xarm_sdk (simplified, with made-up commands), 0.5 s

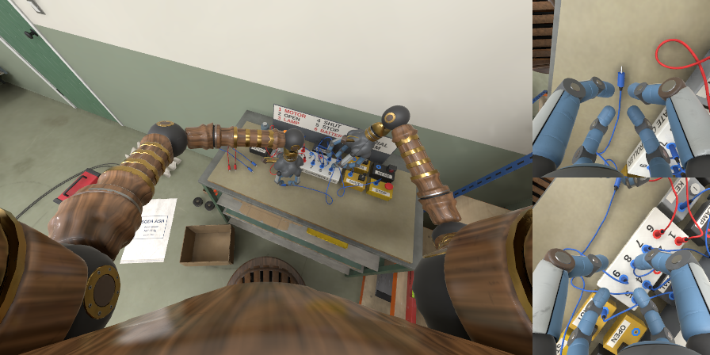R 614 -331 194, 2 42 -91, 87 -46 -19, 59, tips 0 -39 179, 39 0 179, 0 40 180, -39 0 178. L 569 -102 100, 0 1 -100, 73 68 0, 34, tips 0 27 179, 27 0 179, 0 -27 179, -27 0 179. Base. Head 0 60. Camera 105 -5 919, 50 0 -87, 0 -100 0
right.set_servo_cartesian([613.9, -331.3, 194.3, -168.1, -21.8, 57.7])
right.set_gripper_position(258)
right.move_thumb(0.0, -38.6, 179.0)
right.move_index(39.0, -0.1, 179.3)
right.move_middle(0.2, 40.4, 179.6)
right.move_ring(-39.1, 0.0, 178.5)
left.set_servo_cartesian([569.0, -101.5, 100.1, 179.9, -0.3, 132.7])
left.set_gripper_position(147)
left.move_thumb(0.0, 26.6, 178.9)
left.move_index(27.2, 0.3, 179.1)
left.move_middle(0.0, -26.8, 178.7)
left.move_ring(-26.8, 0.2, 179.0)
base.move(0.0, 0.0, 0.0)
head.move(0.0, 60.0)

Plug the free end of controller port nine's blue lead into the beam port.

right.set_servo_cartesian([565.1, -302.8, 215.7, -179.6, -44.7, 89.3])
right.set_gripper_position(252)
right.move_thumb(0.0, -38.4, 179.0)
right.move_index(38.5, -0.2, 179.4)
right.move_middle(0.0, 39.5, 179.5)
right.move_ring(-39.0, 0.0, 178.5)
left.set_servo_cartesian([568.7, -100.4, 100.0, 179.9, -0.3, 132.7])
left.set_gripper_position(148)
left.move_index(26.9, 0.3, 178.9)
left.move_middle(0.2, -27.3, 179.4)
left.move_ring(-26.6, 0.3, 179.1)
base.move(-0.1, 0.0, 0.0)
head.move(0.1, 60.0)
